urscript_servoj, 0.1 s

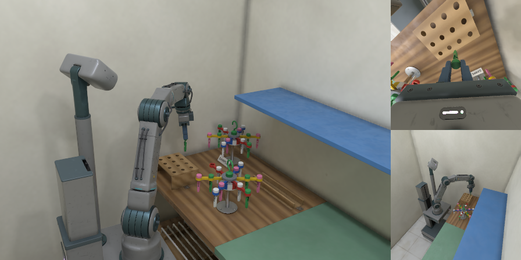R joints -51 19 -2 80 -5 78 74, 420 380 209, 10 -3 -99, 41 91 1, 21. Torso joints 377. Base. Camera -287 -1035 934, 43 81 -40, 89 -46 3
servoj([-0.8822, 0.3394, -0.0393, 1.3996, -0.0871, 1.3606, 1.2851])
rq_move(207)
set_torso([0.377])
set_base([0.000, 0.000, 0.0000])

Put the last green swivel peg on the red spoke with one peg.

servoj([-0.8149, 0.2497, -0.0613, 1.4909, -0.0830, 1.3537, 1.1959])
rq_move(255)
set_base([0.000, 0.000, -0.0003])
